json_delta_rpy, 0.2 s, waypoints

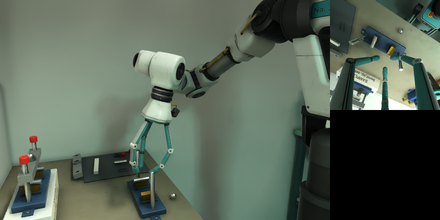R 404 -261 108, 25 -4 -97, 3 100 -3, 37, tips 0 -25 200, 22 13 199, -21 13 199. Base. Camera 582 363 416, -36 -91 -21, -93 36 0

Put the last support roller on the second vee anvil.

{"arm": {"position": {"x": 28.9, "y": -53.5, "z": 24.6}, "rotation": {"roll": -2.5, "pitch": -2.3, "yaw": 0.1}, "grip": 0.22, "thumb": {"thumb_x": 0.0, "thumb_y": 0.5, "thumb_z": -0.1}, "index": {"index_x": 0.9, "index_y": 0.0, "index_z": 0.0}, "middle": {"middle_x": -0.8, "middle_y": 0.0, "middle_z": 0.2}}, "base": {"forward": 0.1, "left": 0.2, "turn_left": 0.0}}
